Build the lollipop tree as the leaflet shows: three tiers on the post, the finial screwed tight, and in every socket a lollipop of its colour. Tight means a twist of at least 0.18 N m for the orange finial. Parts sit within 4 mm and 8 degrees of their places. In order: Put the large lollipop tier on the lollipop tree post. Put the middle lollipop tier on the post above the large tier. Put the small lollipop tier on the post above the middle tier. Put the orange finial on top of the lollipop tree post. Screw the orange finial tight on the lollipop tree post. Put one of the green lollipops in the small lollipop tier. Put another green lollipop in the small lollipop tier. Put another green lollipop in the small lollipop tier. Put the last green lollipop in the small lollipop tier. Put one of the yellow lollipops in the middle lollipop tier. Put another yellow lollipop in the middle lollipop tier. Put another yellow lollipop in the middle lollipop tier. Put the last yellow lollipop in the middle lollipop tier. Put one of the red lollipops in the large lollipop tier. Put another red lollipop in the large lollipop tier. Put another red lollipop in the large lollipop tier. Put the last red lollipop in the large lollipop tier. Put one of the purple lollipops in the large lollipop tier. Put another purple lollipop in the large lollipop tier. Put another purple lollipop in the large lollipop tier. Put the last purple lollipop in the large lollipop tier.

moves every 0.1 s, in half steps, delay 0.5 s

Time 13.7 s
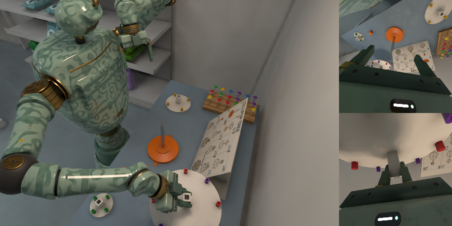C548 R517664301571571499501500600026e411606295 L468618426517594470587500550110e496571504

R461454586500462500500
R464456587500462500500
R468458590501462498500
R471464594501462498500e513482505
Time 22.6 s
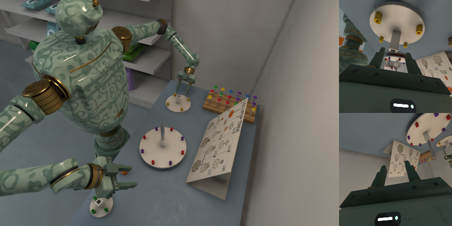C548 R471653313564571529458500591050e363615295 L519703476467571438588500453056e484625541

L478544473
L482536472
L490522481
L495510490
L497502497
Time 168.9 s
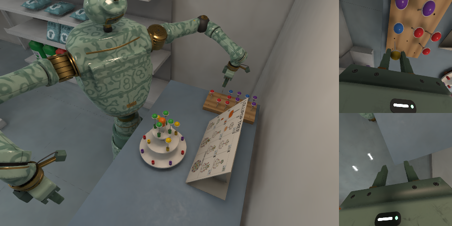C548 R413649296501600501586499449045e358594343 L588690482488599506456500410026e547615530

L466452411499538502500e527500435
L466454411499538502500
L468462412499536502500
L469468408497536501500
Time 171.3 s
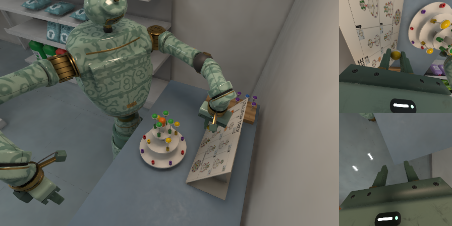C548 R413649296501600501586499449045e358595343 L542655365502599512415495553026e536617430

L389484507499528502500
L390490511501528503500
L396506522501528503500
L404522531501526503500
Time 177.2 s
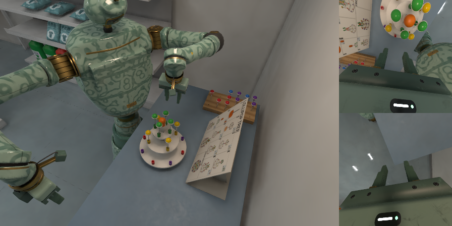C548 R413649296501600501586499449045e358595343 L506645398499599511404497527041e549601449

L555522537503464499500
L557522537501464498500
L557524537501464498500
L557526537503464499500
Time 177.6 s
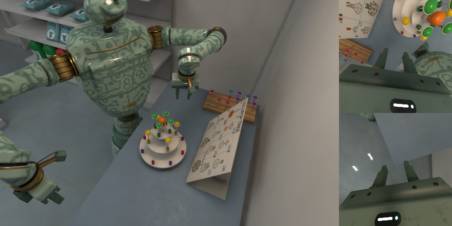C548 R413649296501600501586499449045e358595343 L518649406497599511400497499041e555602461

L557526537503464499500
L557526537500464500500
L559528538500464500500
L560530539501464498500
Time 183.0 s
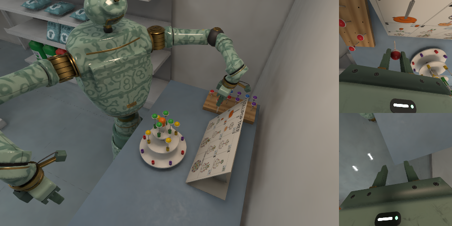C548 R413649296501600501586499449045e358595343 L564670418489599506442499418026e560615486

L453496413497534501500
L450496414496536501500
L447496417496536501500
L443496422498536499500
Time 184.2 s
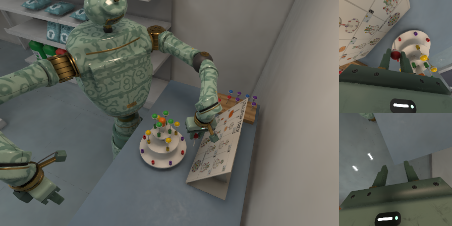C548 R413649296501600501586499449045e358595343 L528667363493599513401495487026e535616429

L405522491499532502500
L421540501499524502500
L439558510499516502500
L465574515499510502500
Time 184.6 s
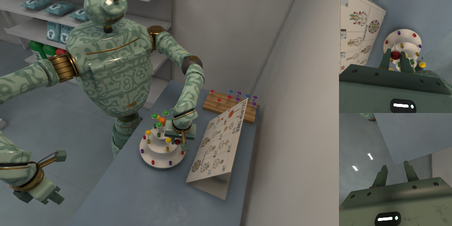C548 R413649296501600501586499449045e358595343 L511665356496599513401495510026e523615419

L484580515e504544508
L494564511
L498540506
L499518502
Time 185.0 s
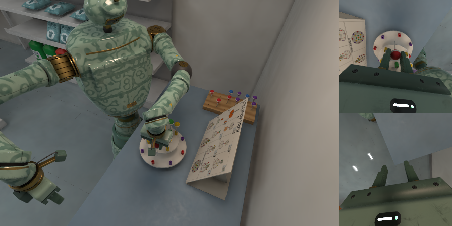C548 R413649296501600501586499449045e358595343 L487670353499599514407494536026e512619414

hold
hold
L504502506498500499500
L505508508
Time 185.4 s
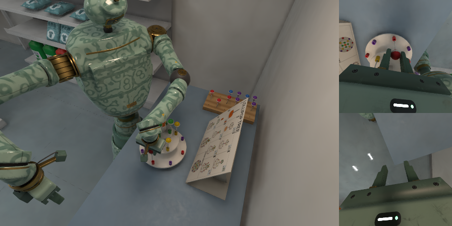C548 R413649296501600501586499450045e358595343 L482686356499599514409493541026e512628415

L504512506
L501516503
L499518502
L499520502
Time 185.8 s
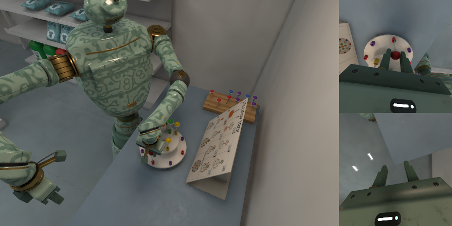C548 R413649296501600501586499449045e358595343 L482689356499599514409493541026e512630415

L500518500
L500514500
hold
hold
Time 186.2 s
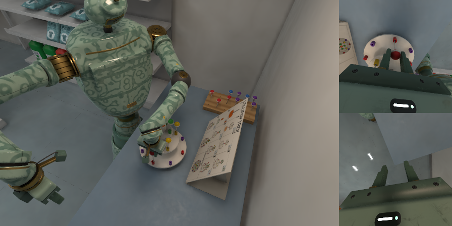C548 R413649296501600501586499449045e358595343 L483691357499599513409494541026e513632416

hold
L500500500500500500515
hold
L499500502
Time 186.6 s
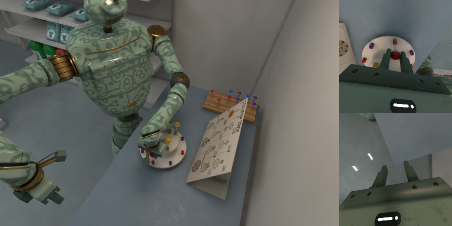C548 R413649296501600501586499449045e358595343 L483695357499599513409493541026e512634416

hold
L500490500
L501474498
L509452493
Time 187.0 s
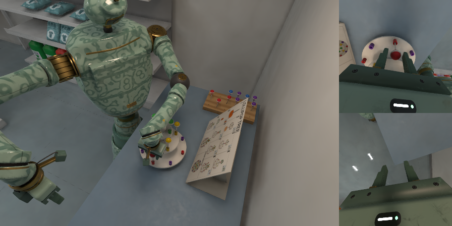C548 R413649296501600501586499449045e358595343 L483696357499599513409493541041e512634416

L526428486
L543416486
L560418487
L569424497500496500500
L576430513500494500500
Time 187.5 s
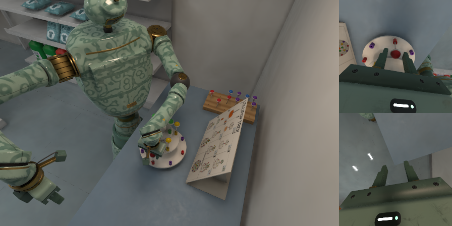C548 R413649296501600501586499449045e358595343 L483693357499599513409493541041e512633416

L578440530501492498500
L578450549501488498500
L573462564501486498500e580470561
L568476578501486498500
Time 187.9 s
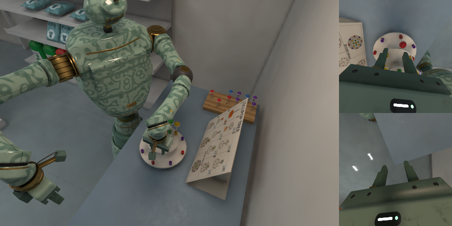C548 R413649296501600501586499450045e358595343 L492676353499599513409493540041e515623416

L566486583503484499500
L566492583503482499500
L568498584503480499500
L570502583503478499500
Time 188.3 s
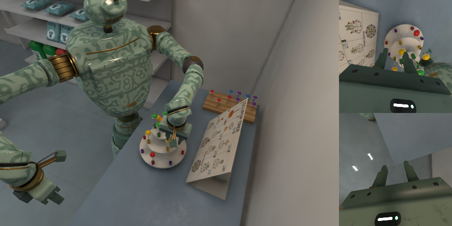C548 R413649296501600501586499450045e358595343 L509663359498599512406494534041e528616423

L572504579503478499500
L575506576503476499500
L575508576503476499500
L575510576503476499500
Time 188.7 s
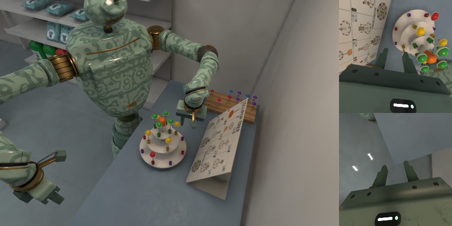C548 R413649296501600501586499449045e358595343 L524659376498599512403495522041e545612440

L575512576501476498500
L572516577501476498500
L565522579503474499500
L563526580503474499500
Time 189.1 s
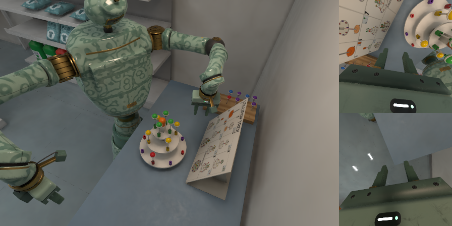C548 R413649296501600501586499449045e358595343 L540660393497599512400496506041e555612458

L556532582503474497500
L547540583503474497500
L540548584501472498500
L533552584501474498500
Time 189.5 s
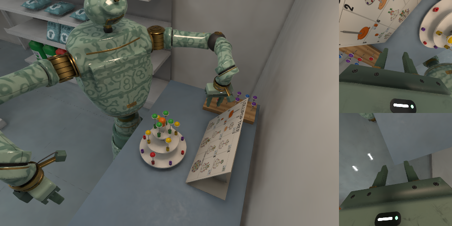C548 R413649296501600501586499449045e358595343 L556662410495599511401497487041e559614477

L530554583503474499500
L530556583503474499500
L526552575501476498500
L519546564501480498500
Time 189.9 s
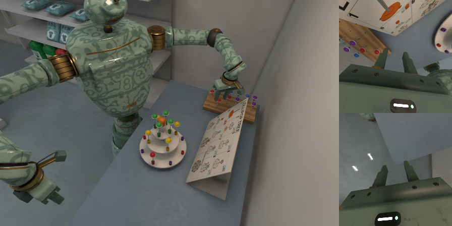C548 R413649296501600501586499449045e358595343 L567669426494599512405498470041e560618494

L512540545501488498500
L505532521500494500500
L500522506
hold
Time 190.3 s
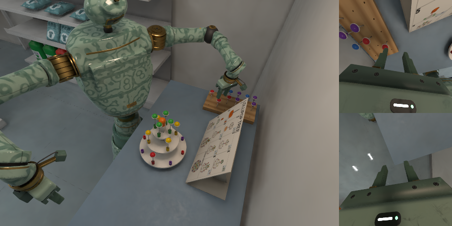C548 R413649296501600501586499449045e358595343 L575682447493599511414499449041e556620509

hold
hold
hold
L500508500
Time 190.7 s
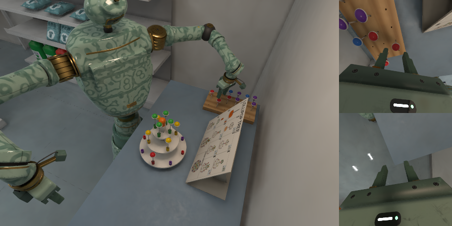C548 R413649296501600501586499449045e358595343 L578691457492599511420500440041e554621516

L498520499502500501500
L496536501
L496544505
L496536505
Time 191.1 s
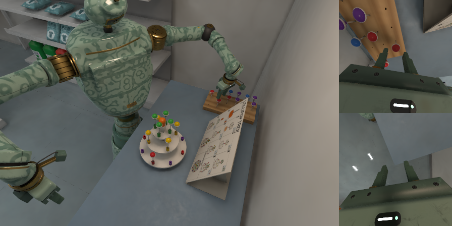C548 R413649296501600501586499449045e358595343 L578693457492599511420500440041e554621516

L497524503
hold
L500502500
hold
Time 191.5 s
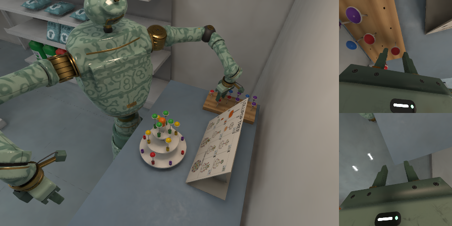C548 R413649296501600501586499449045e358595343 L578699457492599512420500440041e554623515

L499500502500500500482
Le499494502
hold
hold
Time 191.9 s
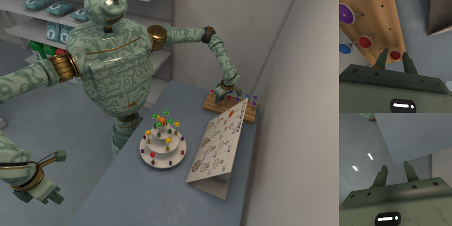C548 R413649296501600501586499449045e358595343 L577703457492599512420500440041e554624514

L500492500
L500478500
L500458500
L496438499
L489432490
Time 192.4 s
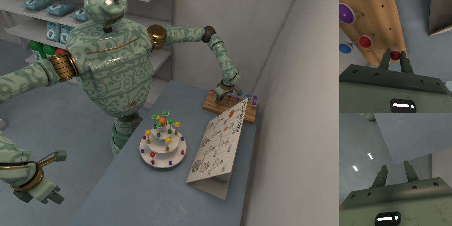C548 R413649296501600501586499450045e358594343 L577703458492599512420500440026e554623514

L478442473
L466456452500500500500
L455470431500498500500
L447482417500494500500e520500439
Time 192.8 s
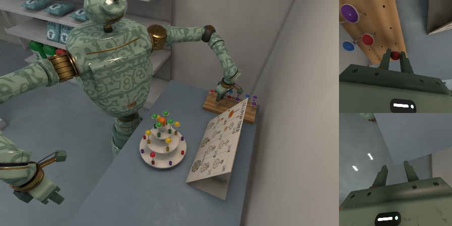C548 R413649296501600501586499450045e358595343 L578698458492599512420500440026e554622515

L444492412497494501500
L444494412497494501500
L442498413498494499500
L442498413498492499500
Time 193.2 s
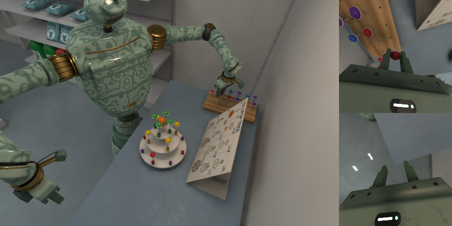C548 R413649296501600501586499449045e358595343 L573686451492599511420500440026e555620514

L440496413497492501500
L439496414496492501500
L439496414496492499500
L439496414498492499500
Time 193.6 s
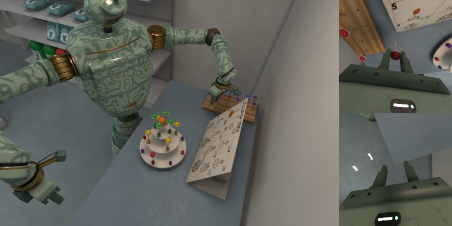C548 R413649296501600501586499449045e358595343 L563683435492599510422500437026e559621499

L439498414498494499500
L441500415496492499500
L441500415496492499500
L442502413496492501500
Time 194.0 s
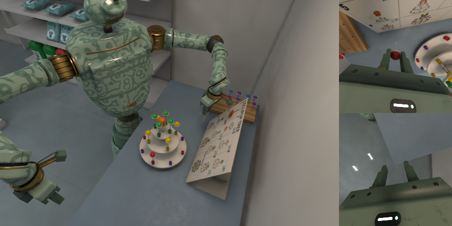C548 R413649296501600501586499449045e358595343 L548683413492599508426500432026e559622481

L442506413496490501500e458500417
L449510424496492499500
L460512441496494499500
L474518465498496499500
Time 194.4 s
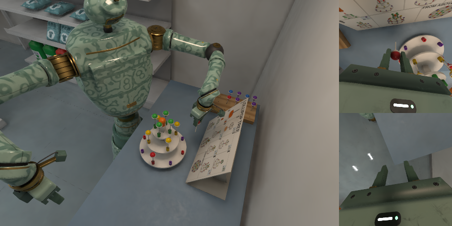C548 R413649296501600501586499449045e358595343 L535683394493599507431500428026e555623461

L490524486
L501522498
hold
hold
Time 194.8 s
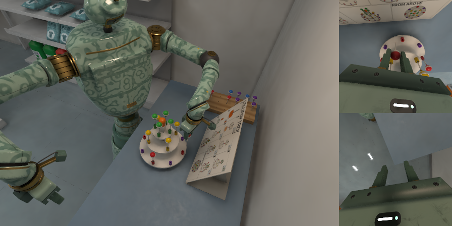C548 R413649296501600501586499450045e358594343 L523684375493600505435499424026e546623443

hold
L501504504
L500512506
L500516506
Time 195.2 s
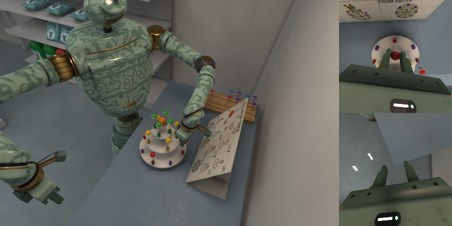C548 R413649296501600501586499450045e358595343 L520688370493600504437499423026e542626438

L499516502
L499518502
L499520502
L500518500
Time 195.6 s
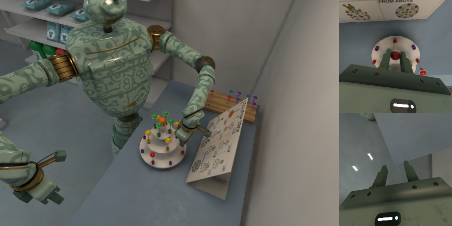C548 R413649296501600501586499449045e358595343 L520689371493600504437499423026e543626438

L500514500
hold
L499502502
hold
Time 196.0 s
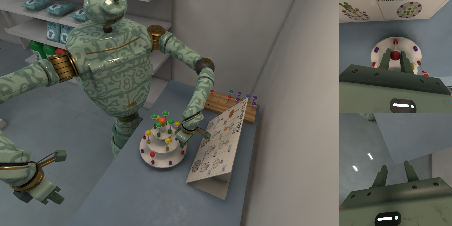C548 R413649296501600501586499449045e358595343 L520694371493600504437499423026e543629439

hold
L499502502502500501515
hold
hold
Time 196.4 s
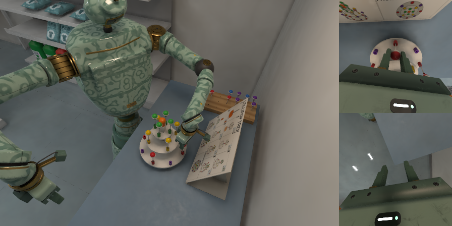C548 R413649296501600501586499449045e358595343 L520696371493600504437498423026e542630439

L500500500
L500490500
L502474501
L508454503
L516436510
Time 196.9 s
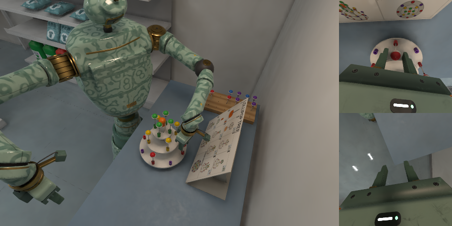C548 R413649296501600501586499449045e358595343 L519696371493600504437499423041e542631438

L529430525500498500500
L544438548500492500500
L555456566500486500500
L559474579502482501500
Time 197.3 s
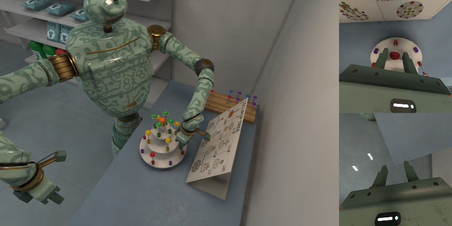C548 R413649296501600501586499449045e358595343 L520694371493600504437499423041e542629439

L561490586504478501500
L559502589504476501500
L557512591502474501500e528494595
L555518590502474501500
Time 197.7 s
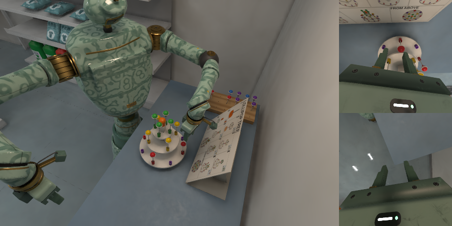C548 R413649296501600501586499450045e358595343 L524681375493600504438499422041e548621445

L556518588501474503500
L556522586503474503500
L556524586504472501500
L556524586502472501500
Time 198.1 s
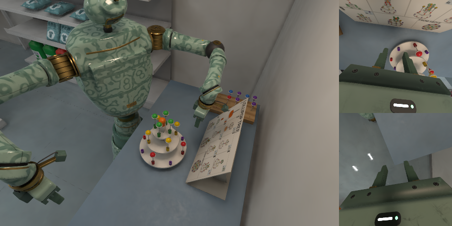C548 R413649296501600501586499449045e358595343 L539677394492600503452499412041e557619464

L556524586502474501500
L557524584502472501500
L560520581501472503500
L563516580499472502500
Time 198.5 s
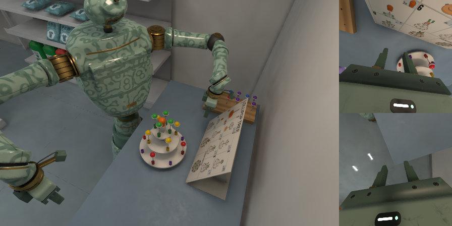C548 R413649296501600501586499449045e358595343 L551681413490599502471499404041e560619485

L566510577500470500500
L571504574502470501500
L576500572501470503500
L577496568499470502500
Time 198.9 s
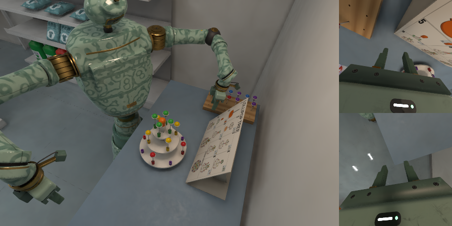C548 R413649296501600501586499449045e358595343 L564687432489599500492500400041e558620503

L572498560500474500500
L560502551500478500500
L539510533500484500500
L516520514
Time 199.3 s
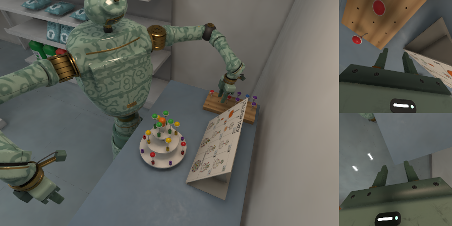C548 R413649296501600501586499449045e358595343 L578690450487599498514500401041e554620515

L499520502
hold
hold
hold
